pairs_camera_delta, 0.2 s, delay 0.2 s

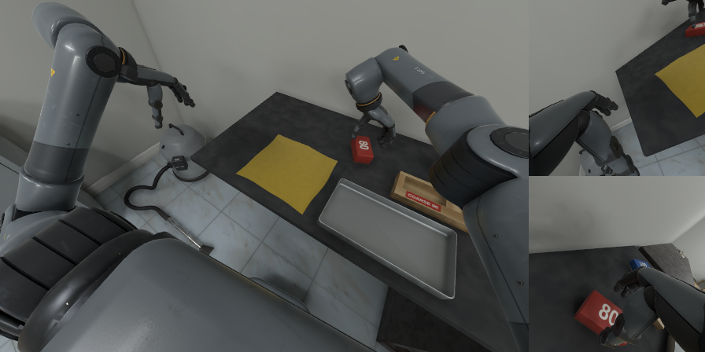R 363 -136 617, 0 61 79, 98 15 -11, 71, tips 17 3 124, 28 90 125, 6 90 125, -16 90 121. L -253 -180 496, 0 61 79, -44 71 -55, 96, tips 17 13 122, 29 -106 123, 6 -107 125, -18 -107 121. Base. Camera 480, 0 -61 -79

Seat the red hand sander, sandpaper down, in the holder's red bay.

R: position x=+3 y=+19 z=+28 rotation rx=+0.4 ry=+0.0 rz=+0.1 grip=-11 thumb thumb_x=+0 thumb_y=+4 thumb_z=+0 index index_x=+0 index_y=-6 index_z=+0 middle middle_x=+0 middle_y=-8 middle_z=+0 ring ring_x=+0 ring_y=-8 ring_z=+0 | L: position x=+0 y=+0 z=+0 | base forward=+0 left=+0 turn_left=+0.0
